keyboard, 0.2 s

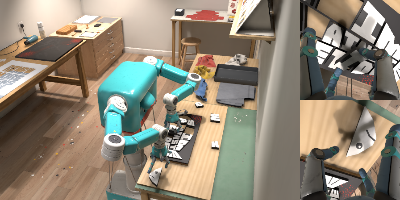R 9 1136 1138, 0 100 -1, -76 1 64, 65, tips 0 -39 123, 94 0 111, 0 39 123, -94 0 110. L 99 1131 1421, 7 100 -4, 82 -8 -57, 56, tips 0 34 123, 87 0 116, 0 -35 123, -87 0 116. Base. Camera 1212, -2 54 84, 100 4 0

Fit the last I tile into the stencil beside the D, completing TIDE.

R> a18 f5 s26 q17 L> a20 f3 s5 q11 x15
